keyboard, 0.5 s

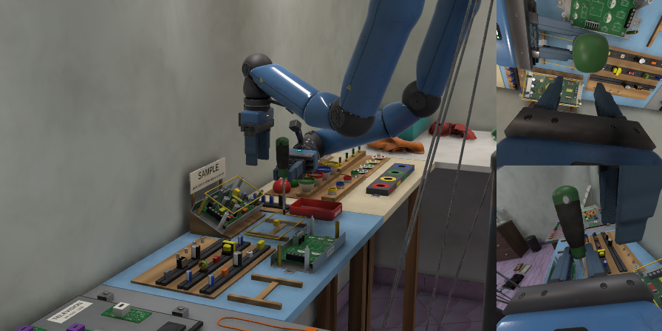R 85 473 1792, -42 14 -90, -91 1 42, 26. L 21 433 1808, 0 100 0, -43 0 -90, 60. Base. Camera 650, 0 24 97, 100 1 0

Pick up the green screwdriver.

R> a8 r3 s6 k4 j2 x26 L> d45 s21 l1
